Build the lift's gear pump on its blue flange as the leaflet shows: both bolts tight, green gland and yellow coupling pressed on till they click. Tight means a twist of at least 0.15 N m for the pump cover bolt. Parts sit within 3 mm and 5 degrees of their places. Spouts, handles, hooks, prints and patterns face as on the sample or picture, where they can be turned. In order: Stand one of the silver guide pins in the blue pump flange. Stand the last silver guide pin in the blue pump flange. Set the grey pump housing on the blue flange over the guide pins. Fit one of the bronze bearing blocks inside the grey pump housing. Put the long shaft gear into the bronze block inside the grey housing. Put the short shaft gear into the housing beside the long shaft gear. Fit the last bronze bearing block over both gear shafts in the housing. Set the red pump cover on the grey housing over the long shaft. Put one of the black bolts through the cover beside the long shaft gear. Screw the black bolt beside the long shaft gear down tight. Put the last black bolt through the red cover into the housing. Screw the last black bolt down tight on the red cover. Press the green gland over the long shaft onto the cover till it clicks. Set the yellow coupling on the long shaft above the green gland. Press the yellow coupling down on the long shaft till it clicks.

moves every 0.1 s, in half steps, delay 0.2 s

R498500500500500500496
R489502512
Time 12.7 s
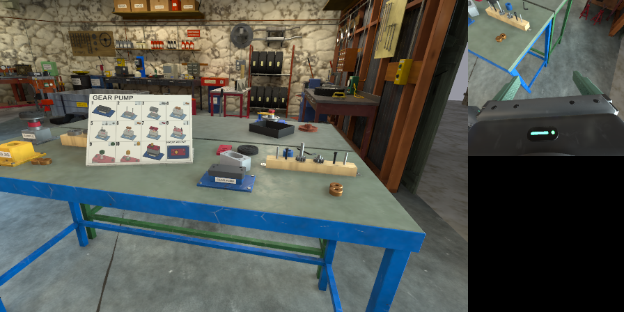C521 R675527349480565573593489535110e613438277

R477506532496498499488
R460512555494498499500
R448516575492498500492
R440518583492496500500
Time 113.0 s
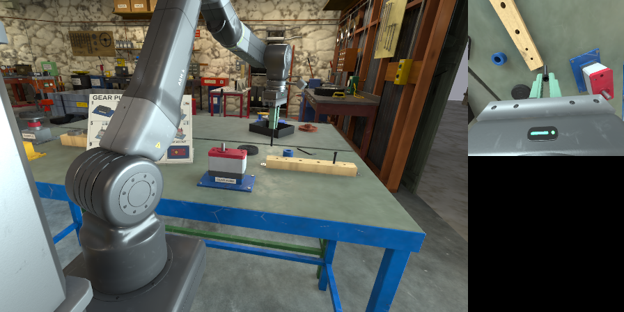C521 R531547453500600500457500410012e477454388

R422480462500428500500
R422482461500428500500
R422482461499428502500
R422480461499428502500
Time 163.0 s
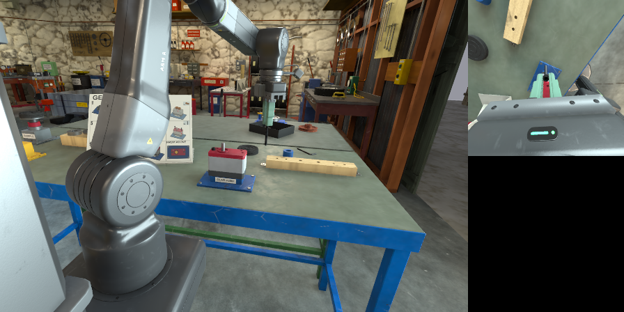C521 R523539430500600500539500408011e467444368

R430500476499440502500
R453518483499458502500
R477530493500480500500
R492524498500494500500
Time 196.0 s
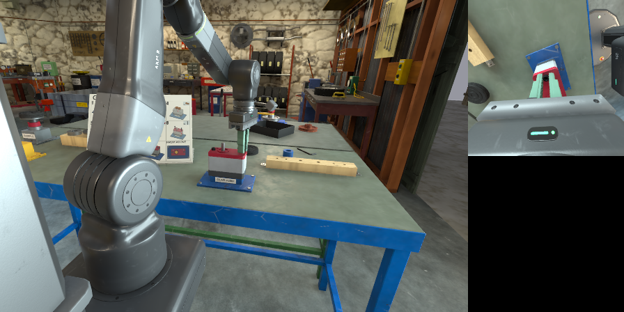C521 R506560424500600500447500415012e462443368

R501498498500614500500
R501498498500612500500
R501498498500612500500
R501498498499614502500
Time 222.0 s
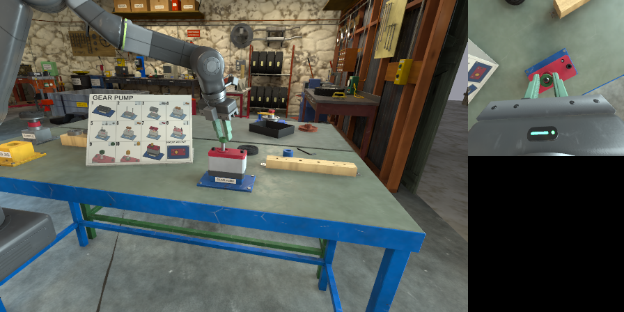C521 R491551429519594528582500443026e398459388

R497524499
R497524499
R497522499
R497524499
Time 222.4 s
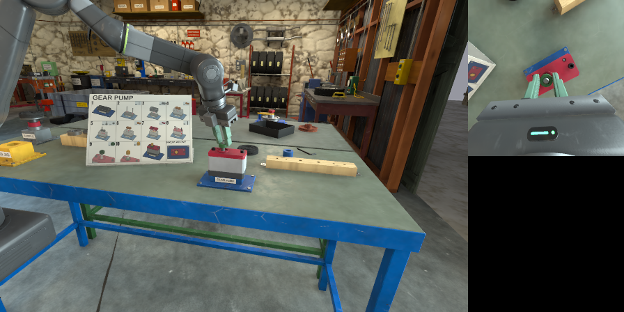C521 R491556429519594528582501443026e399460389

R499524498
R497526499
R497526499
hold
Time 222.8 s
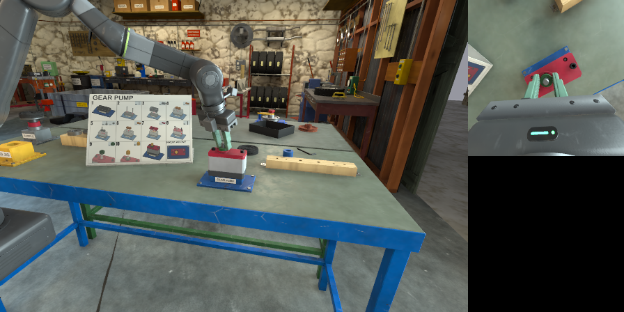C521 R491559429520594529582500443026e400461389

hold
R497512499
R497500499
R497496499
hold
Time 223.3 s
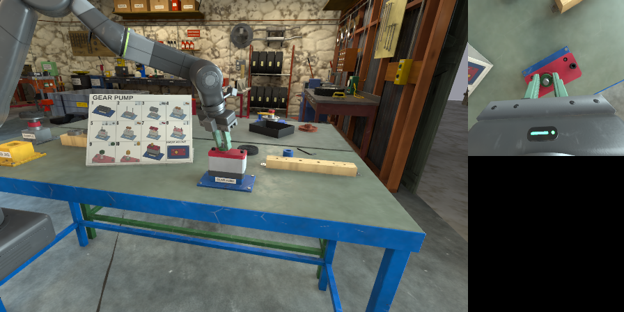C521 R491559429520594529582500443026e400461389

R497496499500500500500
hold
hold
R497498499
R497500499500500500510
R497500499500500500508
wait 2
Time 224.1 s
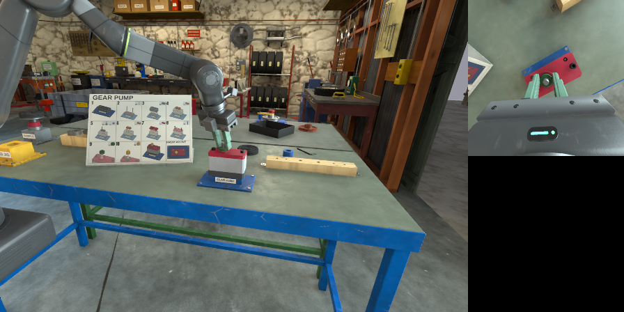C521 R491559429520594528582500443026e400461389

hold
hold
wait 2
R499474498
R497448499
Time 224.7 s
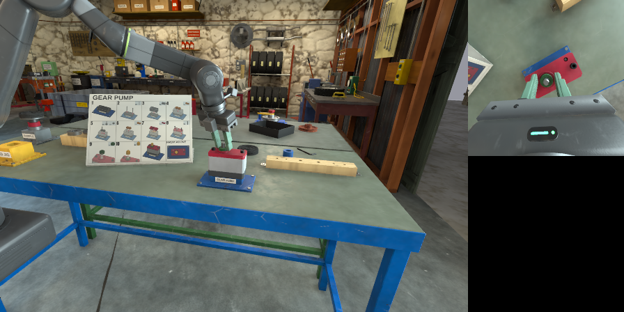C521 R491559429519594528582500443034e400461389

R489422508500498500500
R476410524502494499503
R455422547502488499500
R438444567502482499504
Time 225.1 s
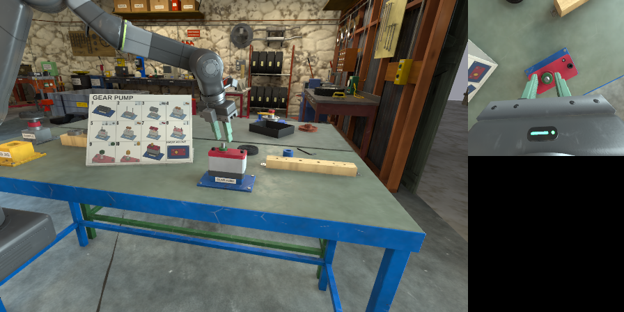C521 R490549429519594528583500444034e397458388

R428462579502480499500
R428468581504480498500
R426468582504480498500
R425468580504480500503
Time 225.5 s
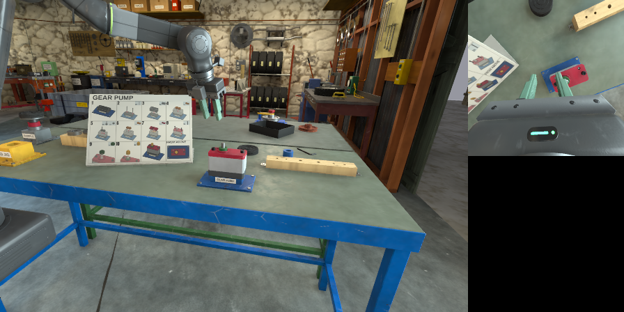C521 R479536442517594531588500453038e387453389

R425468580503480501500
R425468580502478499500
R426468582504478498500
R425468580504480500500
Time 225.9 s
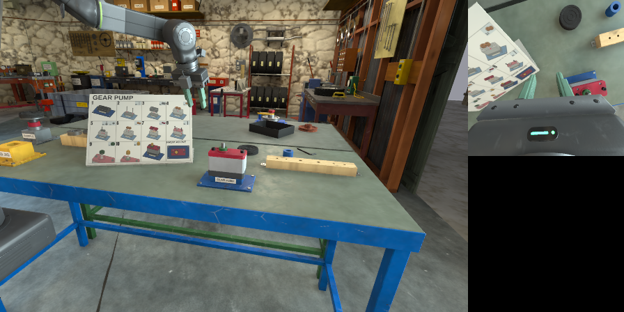C521 R463530460512593535594500467041e379451393

R426468578504480500500
R424470579504480500504
R422474580504480500500
R419480577503478501505
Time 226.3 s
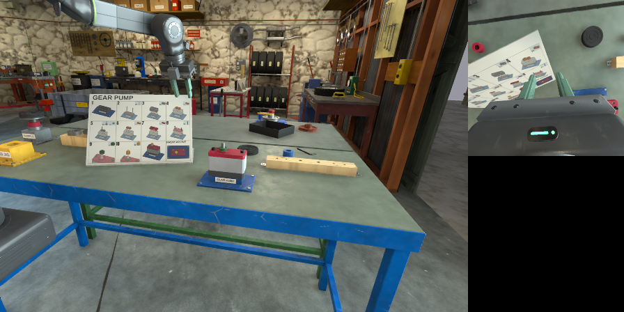C521 R448524478507592539598500482041e373450397

R415486574503478501500
R412492574504478500500
R410500570504478500500
R408506566504478500500
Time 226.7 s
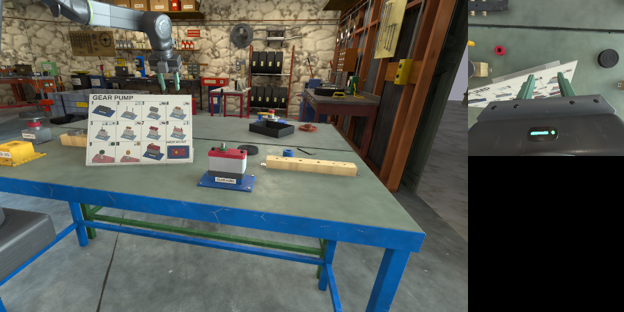C521 R431519495501591541600500497046e368451402

R407514563504478500500
R406520558505478502500
R406528554504478503500
R406536550503480501500
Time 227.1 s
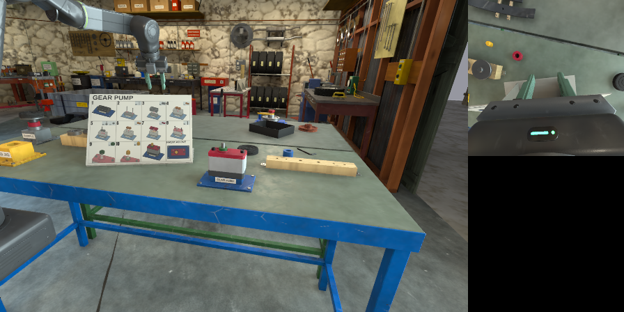C521 R412521510494590543599500514046e363452408

R404540546503480501500
R404542542503480501500
R406546541504480503500
R406546541504480503500
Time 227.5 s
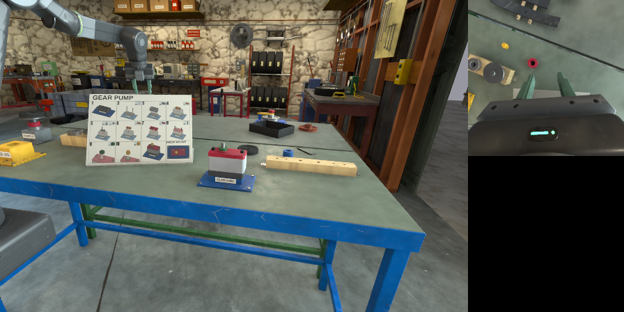C521 R392529521487589544596500529046e358455414

R407546542503480501500
R407546542504480500500
R406546541504478503500
R408544540504478503500
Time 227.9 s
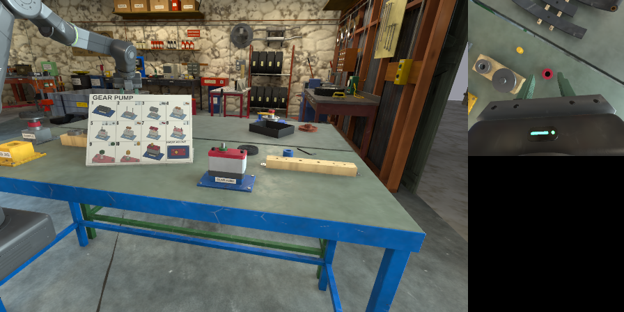C521 R372539530480588543590500543046e352459422

R408546540504480503500
R408548540504480503500
R413556537504482503500
R423566534503484501500
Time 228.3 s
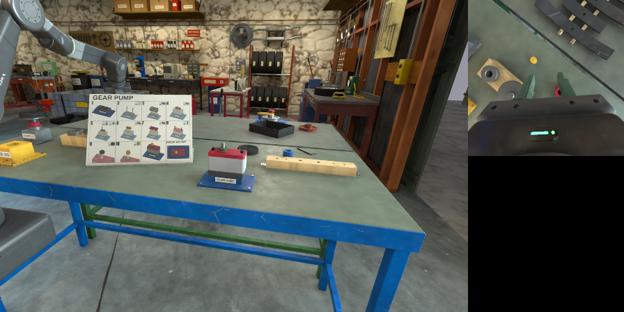C521 R352549540472587541583500556046e346465430

R441578525501488502500
R459584517501492502500
R480570506
R494548501503498501500
